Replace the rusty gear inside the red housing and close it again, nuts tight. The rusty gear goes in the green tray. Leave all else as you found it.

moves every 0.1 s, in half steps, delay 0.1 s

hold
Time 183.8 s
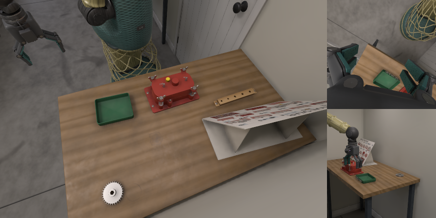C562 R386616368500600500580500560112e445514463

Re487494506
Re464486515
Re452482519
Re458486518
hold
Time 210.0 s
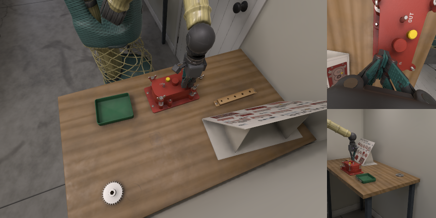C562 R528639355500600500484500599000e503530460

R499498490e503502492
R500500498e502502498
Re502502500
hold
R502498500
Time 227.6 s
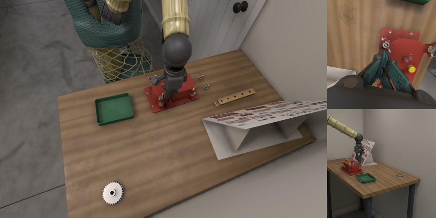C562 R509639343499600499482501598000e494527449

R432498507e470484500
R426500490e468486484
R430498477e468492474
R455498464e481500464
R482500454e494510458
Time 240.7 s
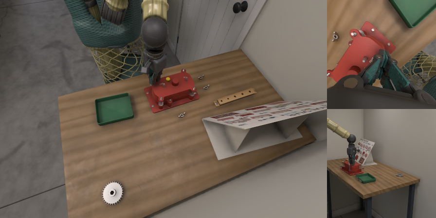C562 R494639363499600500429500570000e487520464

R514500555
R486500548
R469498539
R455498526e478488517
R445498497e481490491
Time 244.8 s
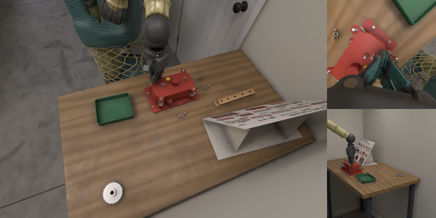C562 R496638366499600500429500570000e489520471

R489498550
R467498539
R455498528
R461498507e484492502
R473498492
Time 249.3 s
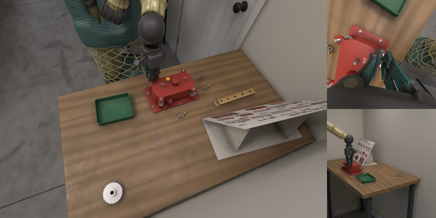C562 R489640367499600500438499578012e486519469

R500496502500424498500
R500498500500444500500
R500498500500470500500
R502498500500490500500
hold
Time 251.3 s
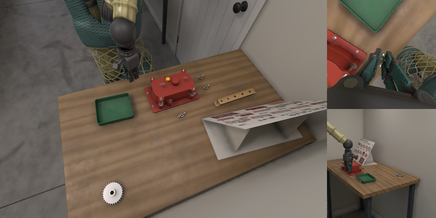C562 R464650372500600501437500578012e477516463

R495550505
R500528502
R500512502500500498522
hold
hold
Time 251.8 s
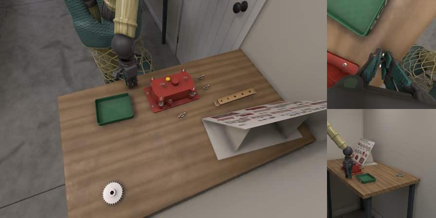C562 R462662372500600500444500583013e477518453

R500500500
hold
hold
hold
R500484502e510500517
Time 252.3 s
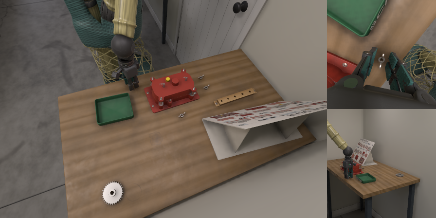C562 R462662372500600500444500583034e477517453

R500466502500502500500
R508442501500510500500
R514424498500518500516e529502563
R522418495500528502500
R529422494500536502500
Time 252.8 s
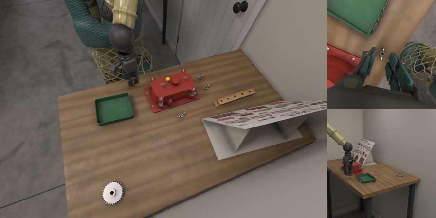C562 R464649372500600500452500588049e484518467

R537430493500538500500e553524549
R545440492500540500500e558528540
R559460488500540500500e564534526
R571480484500540500500e569540515
R578494483500540500500e570546509
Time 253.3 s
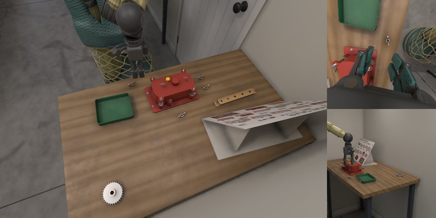C562 R475634370500600500483500598050e496524476

R582500483500540500500e568548507
R583500485500538498500e563548503
R583502485500538498500e561548504
R582502483500540498500e557548502
R582502483500540498500e553548501
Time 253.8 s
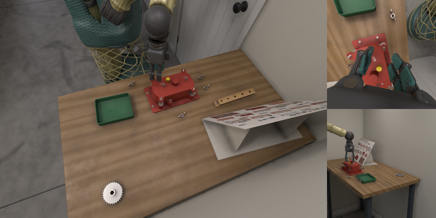C562 R499633365499600500523500597050e518540478

R573502486500538498500e547546502
R559502488498538500500
R539500493498540500500
R524500497500538498500
R510498499500522498500
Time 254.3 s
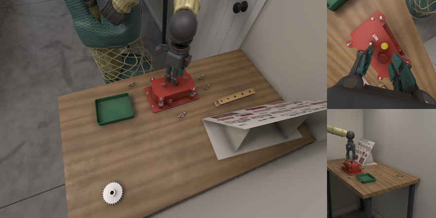C562 R515634362499600500557501582050e528550478

hold
R500500500
hold
hold
hold
R500512502e508508499
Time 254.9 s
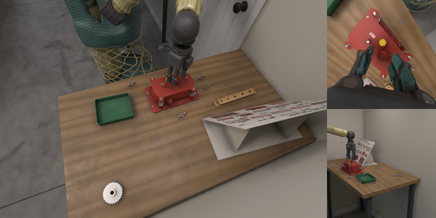C562 R516634362500600500562500579050e528551478

R502528502e512514496
R502536502e511514494
R502532500e509510495
R500518502500502498500e505506495
R500506502e502502498
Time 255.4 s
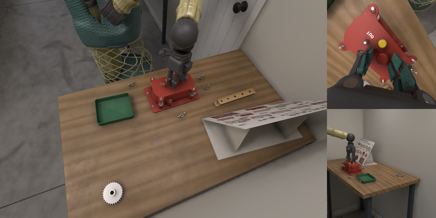C562 R516640362500600500561500579050e530554477

R500500502500500500500
R500500500500500500460
R500500500500500500460
R498498500500500500460
R498498502500500500461
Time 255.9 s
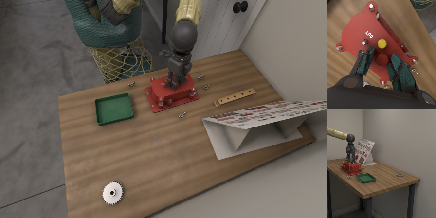C562 R516641362500600500562500578032e531554477

hold
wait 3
R500486502
R500470502
R500444500e487486512
R498428502e486484514
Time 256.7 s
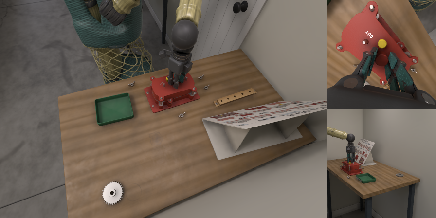C562 R516639362500600500562500578032e530553477

R500418502e484480514
R498420500
R495432493
R487446482
R476466457e488490459
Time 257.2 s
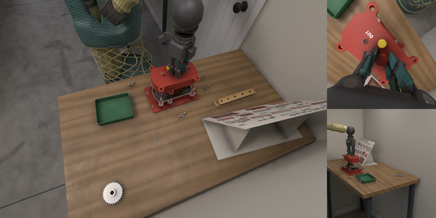C562 R515620361500600500562500578032e524546478

R461484435e491494433
R452494418e484492415
R445494411e479492408
R443494411e475496407
R443494411e473498407
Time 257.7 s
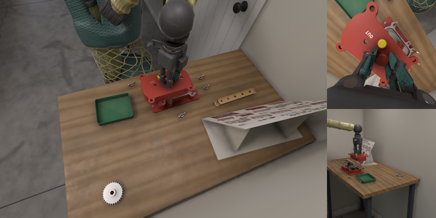C562 R505617343500600501562499579032e521545461

R445494409e469500407
R445494409e467502408
R445496411e465508410
R446502413e464512412
R451522420
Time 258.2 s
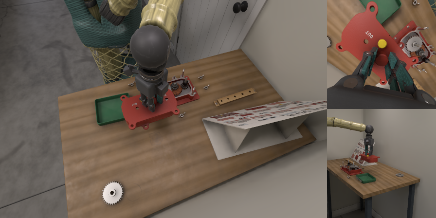C562 R491617318501600501562499578032e512545435

R456546429
R466568444e487532433
R474580457e496538442
R482586474e502536457
R489584491e508532469
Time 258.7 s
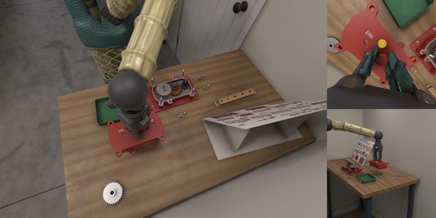C562 R480633299501600501562499579032e505552414

R497564506
R500540514
R502512518
R503500520498500500518
R502498518
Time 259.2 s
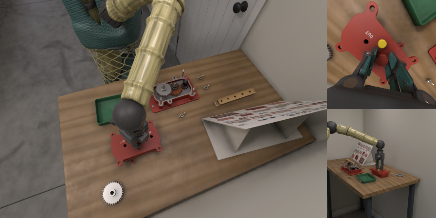C562 R478651296500600501562499578033e507555414

hold
hold
hold
hold
hold
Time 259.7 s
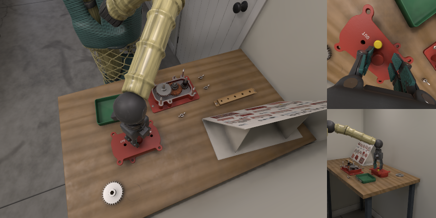C562 R479649299501600499562500578050e507556412

hold
hold
R499498492
R501470504500498500500
R505450520498492500500e501484520
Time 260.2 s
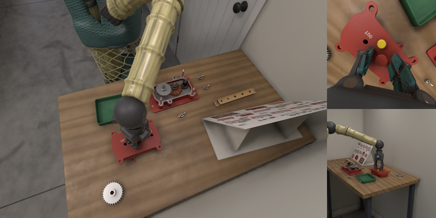C562 R479650297500600501562499578050e506556410

R511442537498486500494e504480530
R521446562498476500500e504472542
R529456579500466500500
R532462588500462502500
R534466588500462502500e499470553
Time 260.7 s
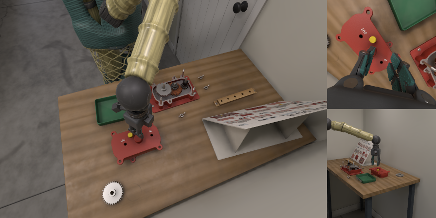C562 R483640307501600500547500588044e508547424

R536476586502464500500e501474550
R537488580502464500500e497474553
R536502572502464500500e496474557
R534514572504462501500e495472565
R536506586502462502500e492472572
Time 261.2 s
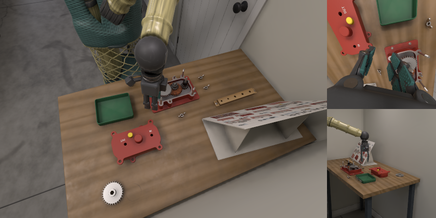C562 R492633331500600499514501599044e507538444

R535496594502464500500e488472576
R532496586502464500500e485476567
R528500569500464500500e481476555
R520506544502464500500e477478536
R512502531502466500500e474480518
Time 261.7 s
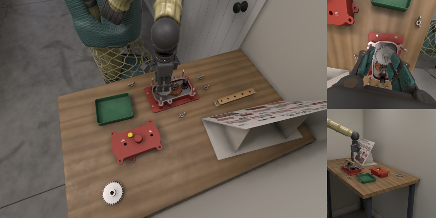C562 R502635354500600499476501597044e503529465

R504498518502478500500e483488506
Re494496501
R502500498
hold
R498500502
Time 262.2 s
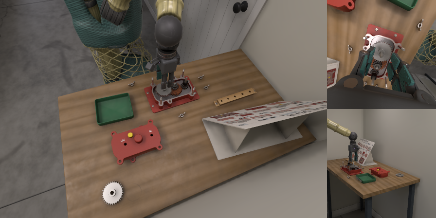C562 R503634357500600500464500593044e501528466

R498510502
R500524500
R500540498
R500548498e511510480
R500542500e512510484
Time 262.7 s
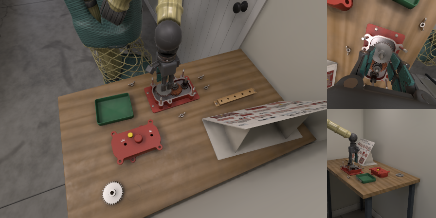C562 R503639357500600500464500593044e501528464

R498528502e507506489
R498512502e503502495
hold
hold
R500500500500500500460
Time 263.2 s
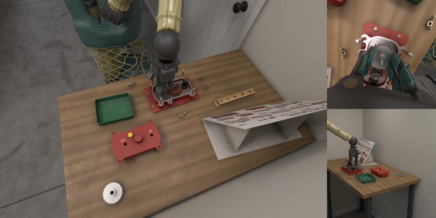C562 R503646357500600500464500593044e503530461

R500500500500500500460
R500500502500500500462
hold
hold
hold
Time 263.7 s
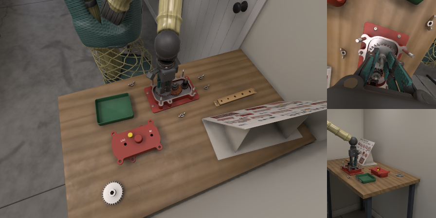C562 R503646357500600500464500593023e503530461

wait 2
R500486500
R500472500
R500448500e491490521
R500430500e488488528
R501432492e488490518
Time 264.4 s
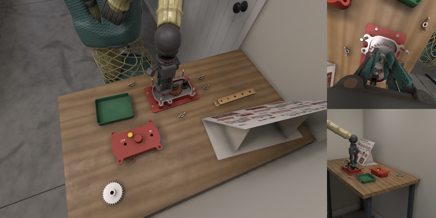C562 R503639357500600500464500593023e502529463

R503446479e494496499
R510470452500500500500e501504465
R516488427e505514437
R520498408e507522418
R521504402e506528412
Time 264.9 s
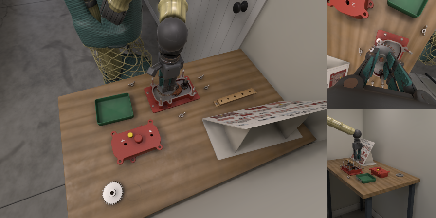C562 R506630342500600501464499593023e502531453

R520516408e508532414
R517534417e511536418
R515560431e512538426
R511580446e515542433
R509588460e514540442
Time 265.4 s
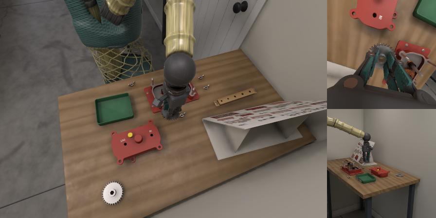C562 R510640322500600501464499593023e504538435

R506584471e514538452
R502568486e510528466
R500550498e507518481
R501526504
R499510506498500500521
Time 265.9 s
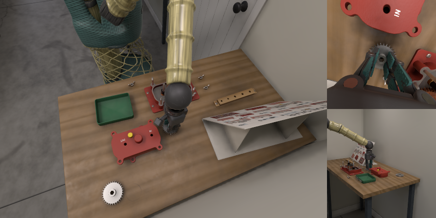C562 R512660316500600500464500593023e507548423

R499500504
R498500502500500500500
hold
hold
hold
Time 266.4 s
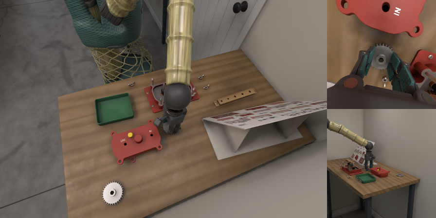C562 R511660316500600500464500593044e507548423

hold
hold
R500486502
R501468504
R502440516e494478529
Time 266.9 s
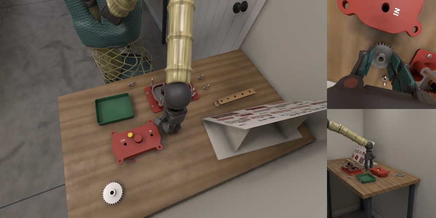C562 R511658316500600500464500593044e507548423

R502418530e492468547
R504408546e492460562
R506410558e491460570
R506432574e495462581
R508460590e500468589
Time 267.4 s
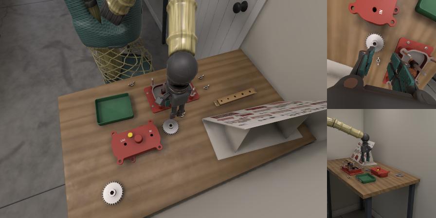C562 R512637327500600499464501593044e505538437

R510482602e505474594
R511496608e505480594
R510502606e504484590
R509502596e501488583
R508502570502500500500e500492559
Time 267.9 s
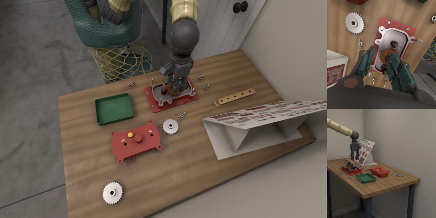C562 R515634356500600499464501593044e505531467

R504502544e501496534
R500502518e500498514
R501502506
hold
hold
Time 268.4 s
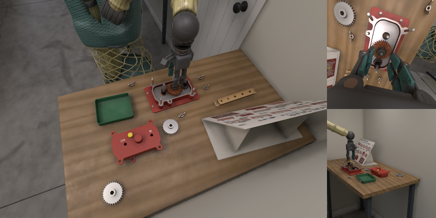C562 R516634362500600500464500593044e505530472

R498510500
R498524500
R500540500
R500550500e514512484
R498544502e514512486
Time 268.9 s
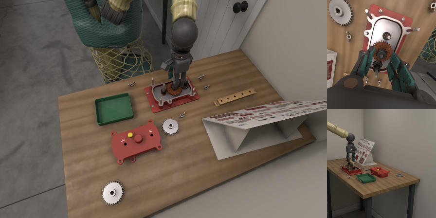C562 R516642362500600500464500593044e507532469

R498530502e509508491
hold
R500502502
R500500500500500500460
R500500500500500500460
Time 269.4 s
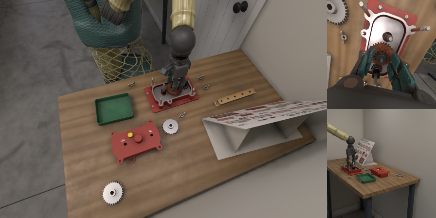C562 R516646362500600500464500593044e508533468

R500498500500500500460
R500498502500500500474
hold
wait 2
Re489492495
Re470480486
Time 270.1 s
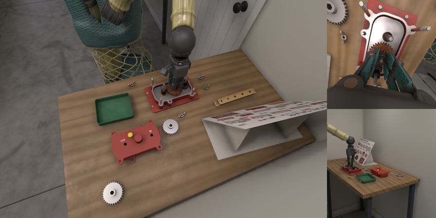C562 R516646362500600500464500593023e508533467

Re457472480
Re452470476
Re452472476
Re452474474
R500496502e455476478
